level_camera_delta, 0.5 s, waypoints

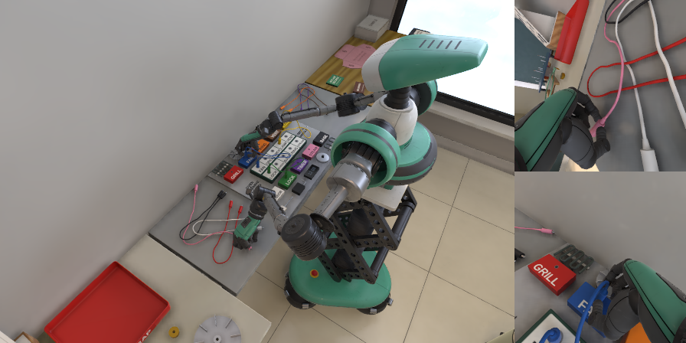R -48 1085 1057, -14 92 -37, -95 -3 30, 7, tips 19 31 106, 18 61 107, 6 45 63, -10 43 56, -22 42 51. L -30 1115 616, 19 92 -33, 87 0 49, 2, tips 18 -35 106, 18 -58 107, 6 -45 63, -10 -43 56, -22 -42 51. Base. Camera 1942, 0 75 67, 100 0 0

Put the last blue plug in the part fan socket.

R500468501520501490501t499500500i500501500m500499509r500498507l500498505 L500500500500500500498t501490494i502510495m500500500r500500500l501501501 B500500500
